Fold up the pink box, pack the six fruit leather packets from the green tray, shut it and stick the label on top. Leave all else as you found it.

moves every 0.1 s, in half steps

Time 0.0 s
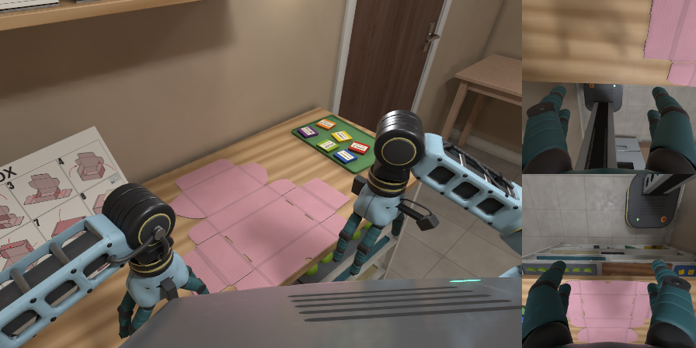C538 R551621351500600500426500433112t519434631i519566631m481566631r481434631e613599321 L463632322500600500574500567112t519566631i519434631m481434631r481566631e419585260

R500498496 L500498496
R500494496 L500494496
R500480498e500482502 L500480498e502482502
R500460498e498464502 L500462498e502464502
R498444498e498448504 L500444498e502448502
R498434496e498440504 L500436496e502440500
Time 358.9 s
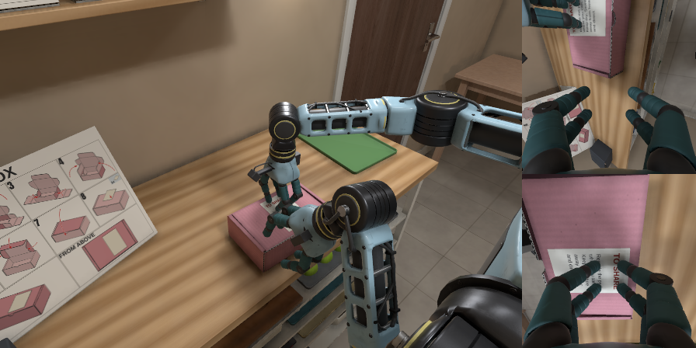C538 R513645406499600500440500580021t519481631i519519631m481519631r481481631e589582397 L513627356455581538551558436050t519533631i519467631m481467631r481533631e546642287

hold
R504506498
R502492500
R509482491
R520478478
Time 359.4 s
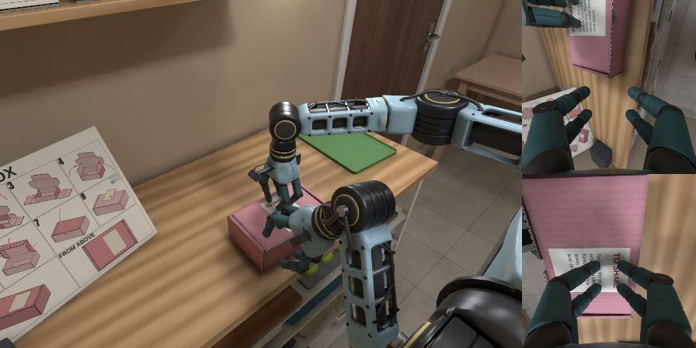C538 R514644406500600500440500580022t519481631i519519631m481519631r481481631e590581398 L512628356455581538551558436050t519533631i519467631m481467631r481533631e546642287

R532480459
R542490448
R540498448
R533506455
R521512470
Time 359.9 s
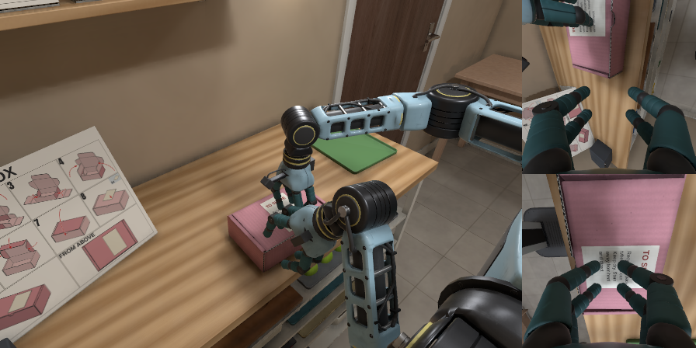C538 R520642397499600500440499580022t519481631i519519631m481519631r481481631e597580403 L513628356455581538551558436050t519533631i519467631m481467631r481533631e546642287

R512518483
R505520492
R502522496
R502518496
hold
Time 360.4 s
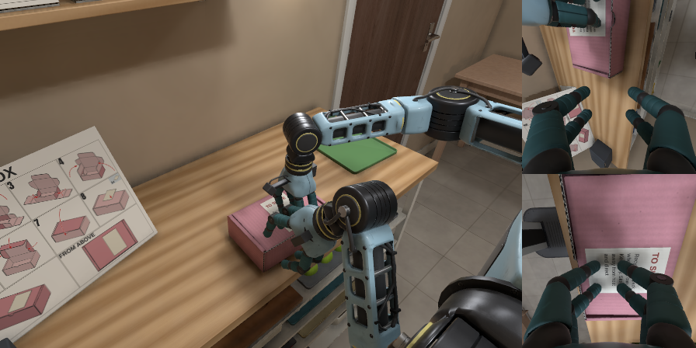C538 R522645395499600500440499580022t519481631i519519631m481519631r481481631e598582403 L513628356455581538551558436050t519533631i519467631m481467631r481533631e546642287

R502504496
R502488498
R504470496e498482502
R504450496t500499500i500501500m500501500r500499500e506470505
R520440500496500504500t500487500i500513500m500513500r500487500
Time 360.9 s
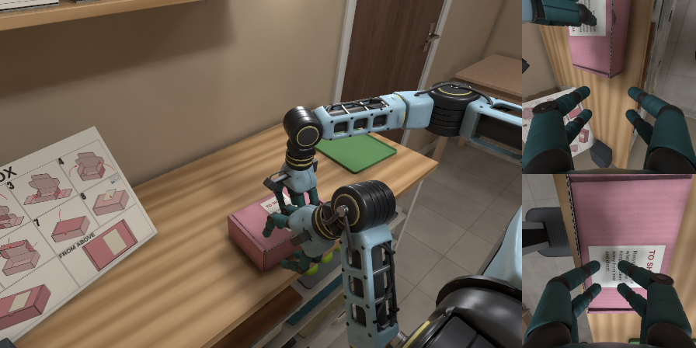C538 R522640395500600500440500580024t519480631i519520631m481520631r481480631e598580404 L513628356455581538551558436050t519533631i519467631m481467631r481533631e546642287

R543442513491500511500t500481500i500519500m500518500r500481500
R570448527486500521500
R590452540479500526500
R602452545477500530500
R606452547475500532500m500502500
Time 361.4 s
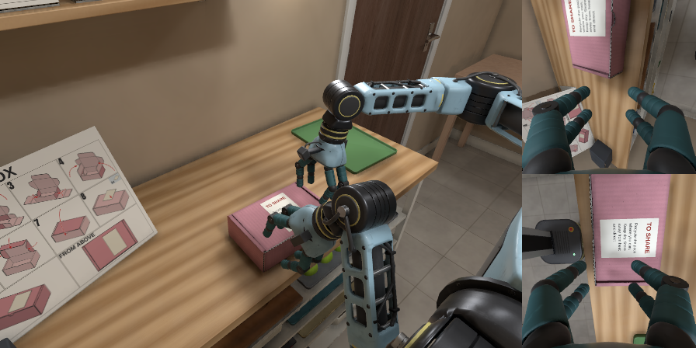C538 R537630401483598488440499580060t519462631i519538631m481537631r481462631e619578412 L513628356455581538551558436050t519533631i519467631m481467631r481533631e546643288

R608454548475500532500
R606454547475500532500e655502496
R585464537479500524500e622500489
R552476522
hold
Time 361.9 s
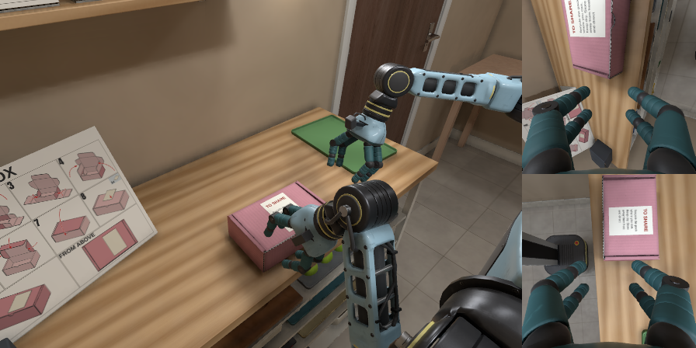C538 R554622409466591475440499580060t519462631i519538631m481538631r481462631e647579412 L513627356455581538551558436050t519533631i519467631m481467631r481533631e546642288

hold
hold
R500498498500500500500
hold
hold
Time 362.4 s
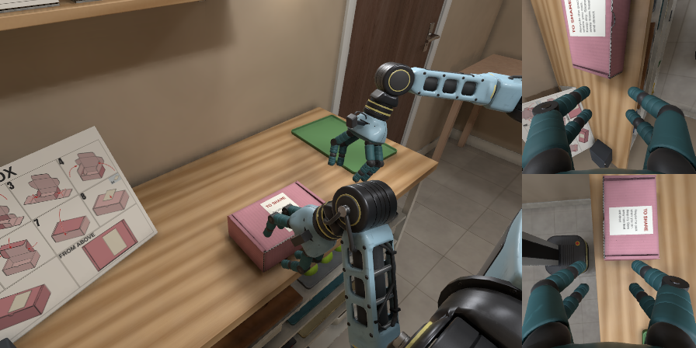C538 R554622409466591475440500580060t519462631i519538631m481538631r481462631e648579412 L513628356455581538551558436050t519533631i519467631m481467631r481533631e546642287

hold
hold
hold
hold
hold
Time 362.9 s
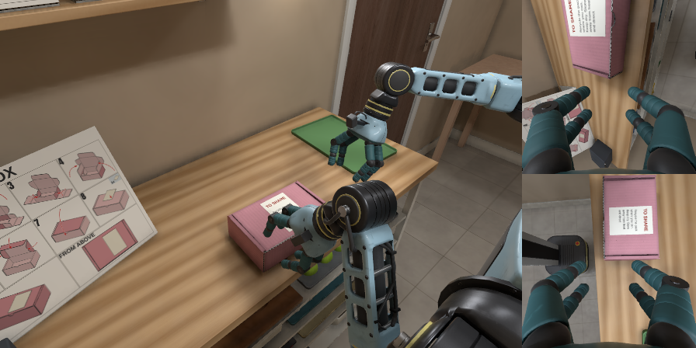C538 R554622409466591475440500580060t519462631i519538631m481538631r481462631e648579412 L513628356455581538551558436050t519533631i519467631m481467631r481533631e546642287

hold
hold
hold
hold
hold
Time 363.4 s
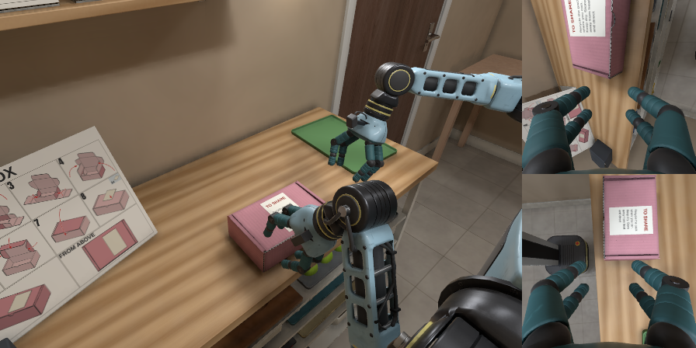C538 R554622409466591475440500580060t519462631i519538631m481538631r481462631e648579412 L513628356455581538551558436050t519533631i519467631m481467631r481533631e546642288

done
